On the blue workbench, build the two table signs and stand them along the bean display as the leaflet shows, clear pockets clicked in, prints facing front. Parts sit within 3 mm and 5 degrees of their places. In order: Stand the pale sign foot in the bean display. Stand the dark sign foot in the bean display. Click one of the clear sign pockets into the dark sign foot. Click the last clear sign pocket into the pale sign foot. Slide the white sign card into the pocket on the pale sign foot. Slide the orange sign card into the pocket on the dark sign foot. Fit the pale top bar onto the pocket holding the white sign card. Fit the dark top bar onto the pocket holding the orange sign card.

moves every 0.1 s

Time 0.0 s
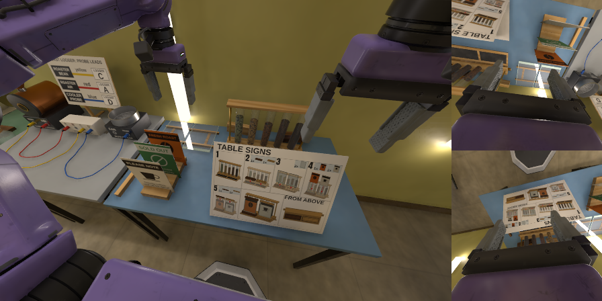C548 R547542293500600500402500521094e604517238 L465555349500600500402500521094e413522287

hold
R500498500 L500498500
R500492500e500492500 L500492500e500492500
R500484500e500483500 L500484500e500483500
R500474500e500475500 L500474500e500475500
R500467499e498470499 L500467499e502470499
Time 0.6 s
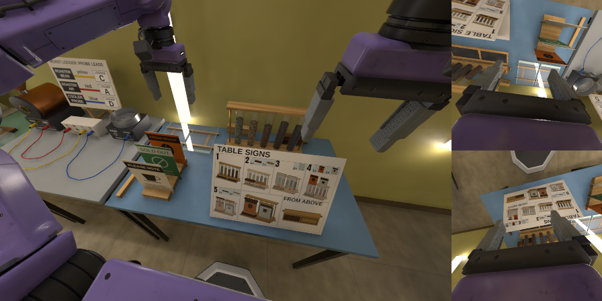C548 R547542293500600500402500521094e603517238 L465555349500600500402500521094e413522287

R500466499e498470499 L500466499e502469499
R500468500e499470499 L500468500e502470499
R500470500e499471500 L500470500e501471500
R500471500e499471500 L500471500e501472500
R500473500e500473500 L500473500e500473500
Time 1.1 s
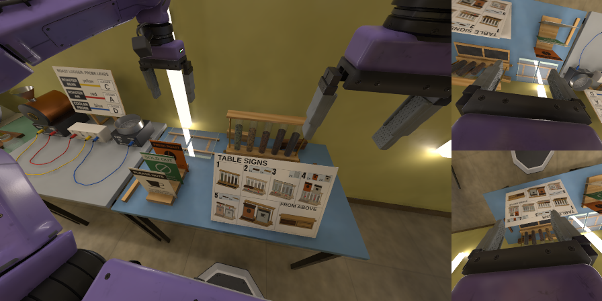C548 R547540292500600500402500521094e603516238 L465553349500600500402500520094e414522287

R500473500e500473500 L500473500e500473500
R500474500e501473500 L500473500e500473500
R500476500e502474501 L500476500e498474501
R500483500e504478501 L500483500e496479501
hold
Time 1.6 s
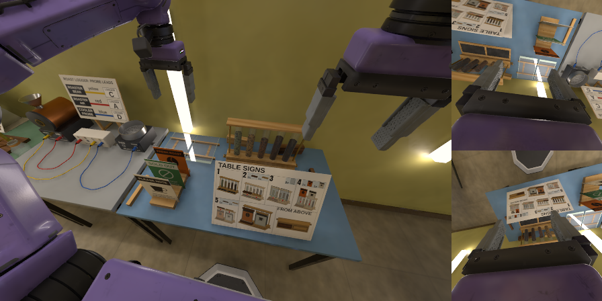C548 R547541293500600500402500521094e603517238 L465554349500600500402500521094e414522287

hold
hold
hold
hold
B506500501
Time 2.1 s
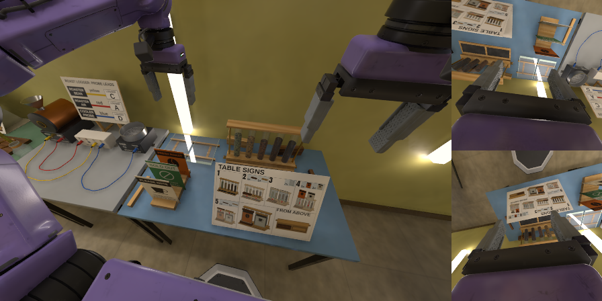C548 R547542293500600500402500521094e604517238 L465555349500600500402500521094e413523287

B518500502
B533500503
B545500504
B555500505
B562500506
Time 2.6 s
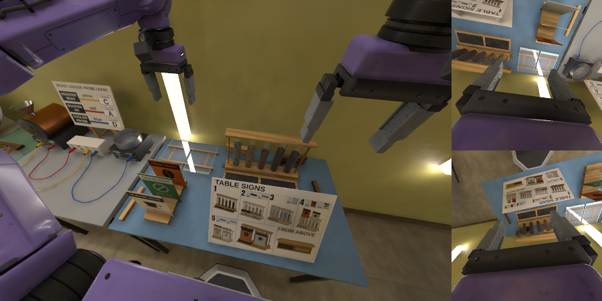C548 R547542293500600500402500521094e603517235 L465555349500600500402500521094e412523284

B565500507
B564501507
B560501506
B553500504
B542500502
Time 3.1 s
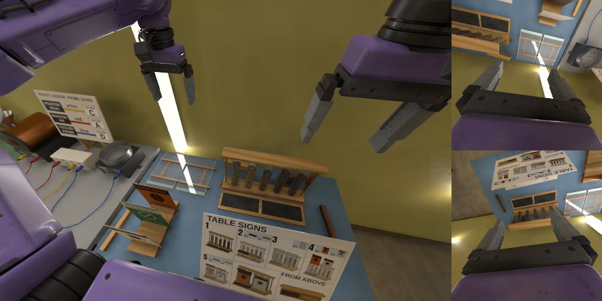C548 R547542292500600500402500521094e603517235 L465556349500600500402500521094e413522284

B529500503
B515500502
hold
hold
hold
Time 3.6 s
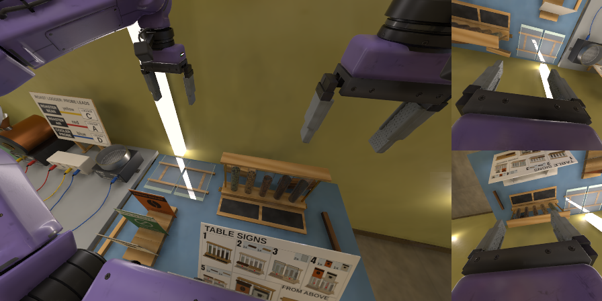C547 R547542293500600500402500521094e604517239 L465555349500600500402500521094e413523288

hold
hold
R502505506498505499488e501503507 L505513505501495499464
R502510508497510499500e502506514 L510526507502490499500
R504516513496516498500e501507519 L516543511503484498500
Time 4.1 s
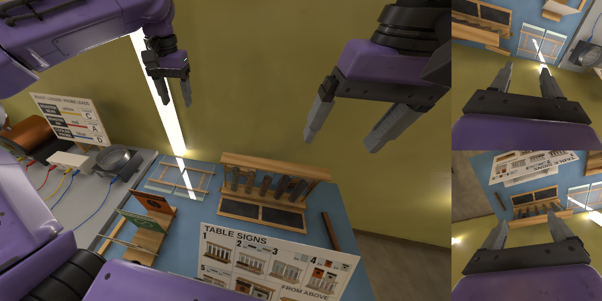C547 R548544294501600498404501527082e604518240 L467560351501600501401501514058e413523288

R505521519495520498500 L520554516504480498500
R507524522494523497500 L523561519504477497500
R507525523494524497500 L524563519505476497500e505511515
R506524521494524497500 L524563518505476497500e509512517
R505524520494524497500 L523563517505476497500e512512519
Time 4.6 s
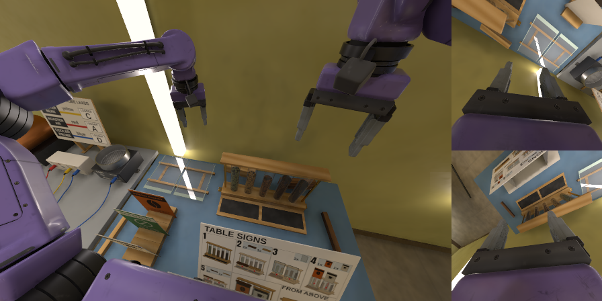C548 R550553302503599489417508555082e603520247 L476584357502600507402503483058e414527294

R505524521494524497500e493504517 L524562517504476497500e518512520
R506524522494524497500e493504517 L525563518502476497500e522512521
R506524522494524497500e493505517 L526563518501476497500e527514523
R506524521493524497500 L526562517499476497500e531516524
R505523520493523497500 L527562516498476497500e533520524
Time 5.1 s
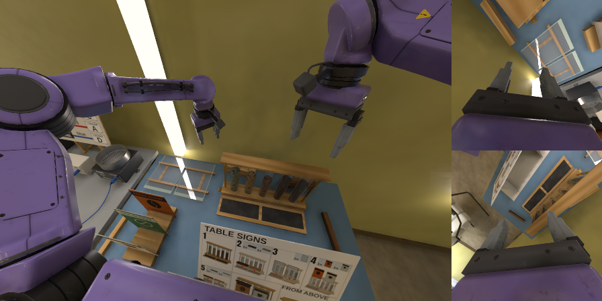C548 R552563311502598479440518578082e600522254 L486609364503600509413507452058e424533303

R505522519493523498500 L527560515497476496500e535523524
R505521518492523498500 L527560515496476496500e536527523
R504520516492523498500 L528558514495476496500e537532523
R504519515491523497500 L528558514494476496500e536537521
R504518514491523497500 L528558514494476496500e536541519
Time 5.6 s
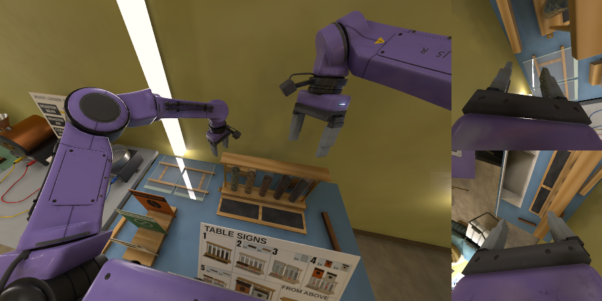C548 R554571318496595468468529590082e598526262 L497633370505600503434505425058e438544312

R504516513490522498500 L528558514494476496500e536546517
R503515512490522498500 L529558514494476496500
R503515511489522498500 L529558514494477496500
R502514510489522498500 L528556513494478496500
R502513509489522499500 L521548510496483497500
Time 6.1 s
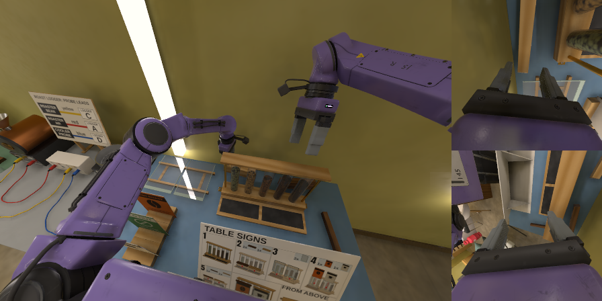C548 R555577322487589457498543590082e596531269 L508655376510599496461500408058e454564317

R502512508488522499500 L513538506
R502511507488522499500 L506524503
R502511506488521499500 L502513501
R501511506488521499500
R501510507487521499500 L500502500
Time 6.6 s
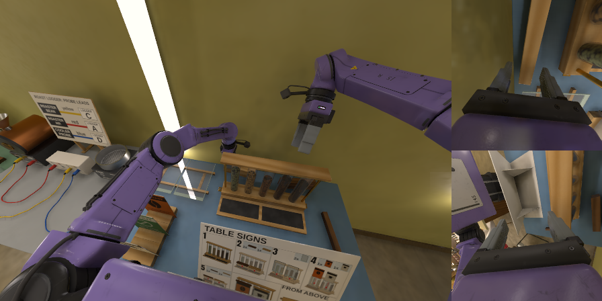C548 R556582325474581448524558578082e596536273 L510664377511599496466500406058e459574317

R501510507487522499500 L501501500
R501510508487522500500
R501510507488522500500
R502510507488521500500
R501508507489518499500
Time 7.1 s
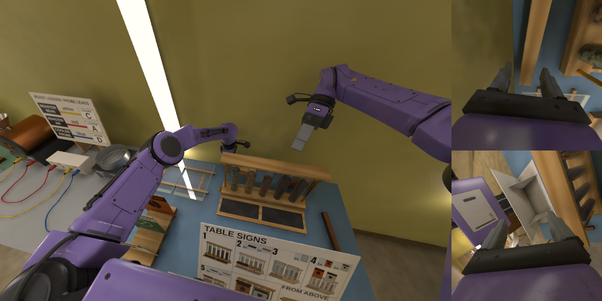C548 R556586328458572445545569556082e597543277 L510664377511599496466500406058e459574317

R501507506491515499500
hold
hold
hold
hold
R500500500
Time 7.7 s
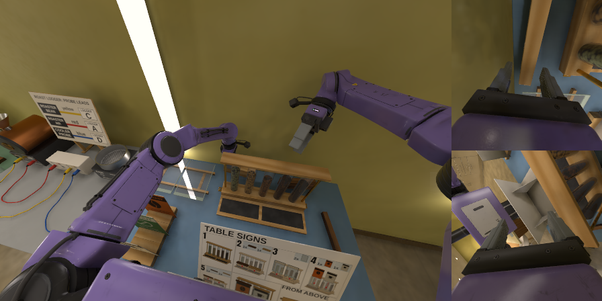C548 R557587330453569445551572546082e598545278 L510664377511599496466500406058e459574317

hold
L500505499
L500513498500499499500
L500520497
L500524498
L500521499
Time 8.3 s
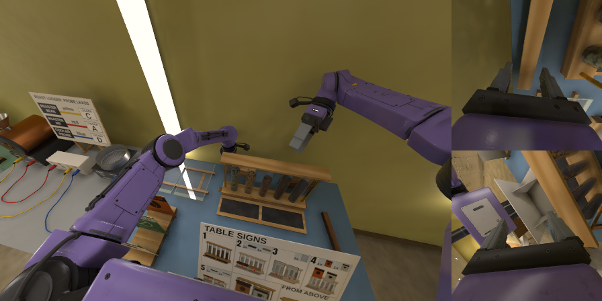C548 R557587330453569445551572547082e598545278 L510669376512599496467500406058e460577317

L500513500
hold
hold
hold
L500501500500500500460
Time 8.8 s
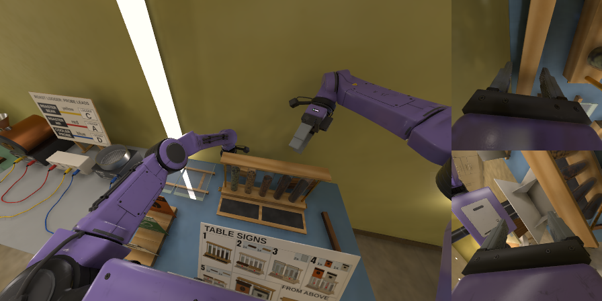C548 R557587330453569445551572547082e598545278 L510672376512599496467500406058e461580317

L500500500500500500460
L500500500500500500460
L500501499500500500469
L500499500
L500487500
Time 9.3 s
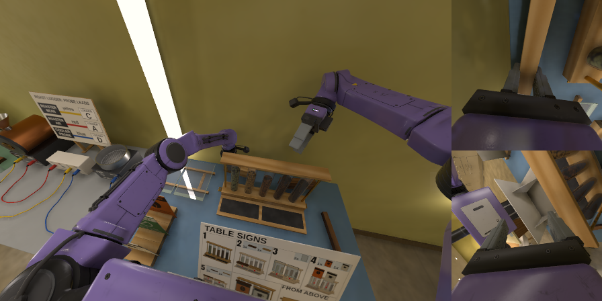C548 R557587330453569445551572547082e598545278 L510672376512599496467500406029e461580317

L500471500e490476502
L500450501e484463502
L499436499
L500428499
L500426499
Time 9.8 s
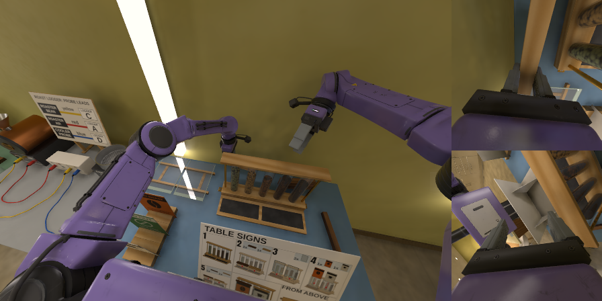C548 R557587330453569445551572547082e598546278 L510652376512599496467501406029e456567318

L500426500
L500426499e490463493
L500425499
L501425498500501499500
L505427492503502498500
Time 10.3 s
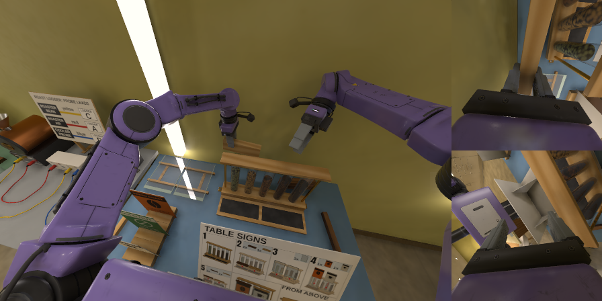C548 R557587330453569445551572547082e598546278 L510623376512599496467501406029e452551314

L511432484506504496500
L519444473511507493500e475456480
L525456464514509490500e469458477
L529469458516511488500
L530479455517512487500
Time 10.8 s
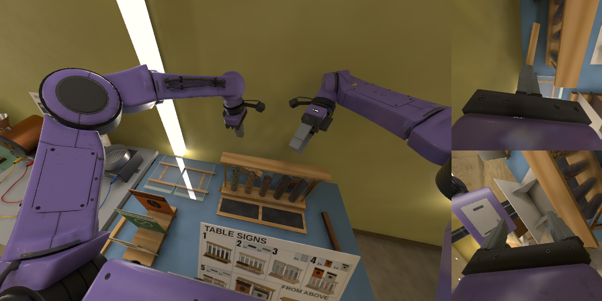C548 R557587330453569445551572547082e598545278 L518603365524596511459521411000e443534307

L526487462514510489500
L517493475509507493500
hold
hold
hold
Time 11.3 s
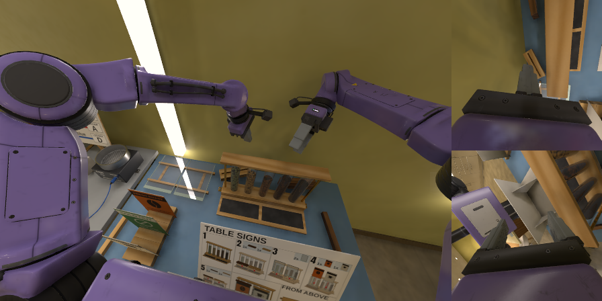C548 R557587330453569445551572547082e598545278 L524600357532593519454533418000e438527301

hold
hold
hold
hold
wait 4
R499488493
